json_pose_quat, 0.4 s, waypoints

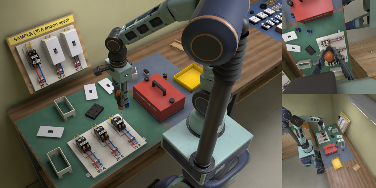R 325 192 1024, 0 0 -100, -100 0 0, 32. Base. Camera -399 664 1920, 55 -44 -71, -62 -79 1
{"arm": {"position": [0.325, 0.192, 1.024], "rotation": [0.001, 0.707, -0.707, 0.000], "gripper": 0.032}, "base": [0.000, 0.000, 0.000]}

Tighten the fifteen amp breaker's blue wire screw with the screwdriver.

{"arm": {"position": [0.322, 0.191, 1.024], "rotation": [0.001, 0.945, -0.326, -0.001], "gripper": 0.000}}
